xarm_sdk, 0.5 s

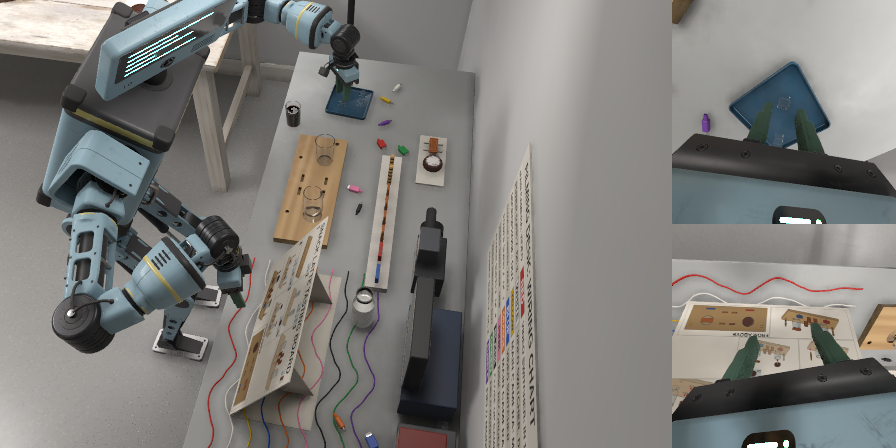R 383 -366 181, 13 3 -99, -25 97 0, 72. L 509 462 60, 0 -1 -100, -61 79 0, 32. Base. Camera 688 -1107 1492, -7 59 -80, 99 15 2
right.set_servo_cartesian([383.0, -365.7, 180.9, -179.8, 7.5, -165.3])
right.set_gripper_position(556)
left.set_servo_cartesian([508.5, 462.4, 59.9, -179.9, -0.4, -142.3])
left.set_gripper_position(250)
base.move(0.0, 0.0, 0.0)

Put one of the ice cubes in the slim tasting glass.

right.set_servo_cartesian([383.4, -365.4, 180.9, -179.8, 7.5, -165.3])
left.set_servo_cartesian([509.6, 462.1, 19.0, -179.9, -0.4, -142.3])
